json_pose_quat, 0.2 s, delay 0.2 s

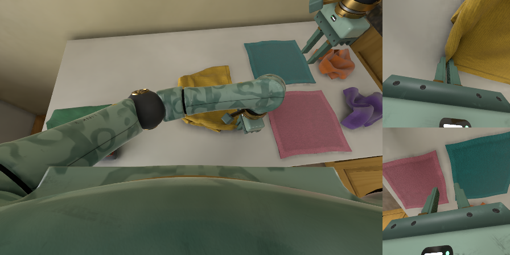R 518 -368 958, -1 -1 -100, 99 12 -1, 34. L 344 -180 795, 0 -1 -100, 99 16 -1, 5. Base. Head 0 69. Camera 145 0 1290, 36 0 -93, 0 -100 0
{"right": {"position": [0.518, -0.368, 0.958], "rotation": [0.000, -0.663, -0.748, 0.006], "gripper": 0.034}, "left": {"position": [0.344, -0.180, 0.795], "rotation": [0.002, 0.647, 0.762, -0.006], "gripper": 0.005}, "base": [0.000, 0.000, 0.000], "head": [0.002, 1.200]}

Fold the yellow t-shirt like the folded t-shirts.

{"left": {"position": [0.346, -0.167, 0.842], "rotation": [-0.003, 0.583, 0.813, -0.006], "gripper": 0.000}}
